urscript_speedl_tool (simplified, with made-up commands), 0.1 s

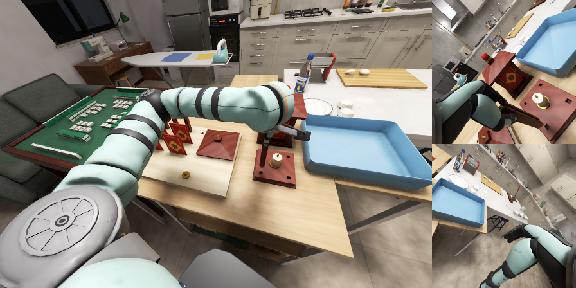R 425 168 -17, 0 100 0, 83 0 56, 81, tips 13 -10 103, 18 89 104, 3 90 105. L 119 329 309, -1 100 1, -36 0 -93, 7, tips 15 -24 104, 15 -48 106, 5 -38 53. Base. Head 33 38. Camera 527, -8 73 68, 99 11 0

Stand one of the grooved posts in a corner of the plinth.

right: speedl(in_tool([0.000, 0.000, 0.000, 0.00, 0.00, 0.00]), a=5)
right: rq_move(0)
right: set_thumb([0.000, 0.000, 0.000])
right: set_index([0.000, 0.000, 0.000])
right: set_middle([0.000, 0.000, 0.000])
left: speedl(in_tool([0.026, 0.028, 0.057, 0.05, 0.01, -0.20]), a=5)
left: rq_move(255)
left: set_thumb([0.000, 0.000, 0.000])
left: set_index([0.000, 0.000, 0.000])
left: set_middle([0.000, 0.000, 0.000])
set_base([0.000, 0.000, 0.00])
set_head([0.00, 0.00])
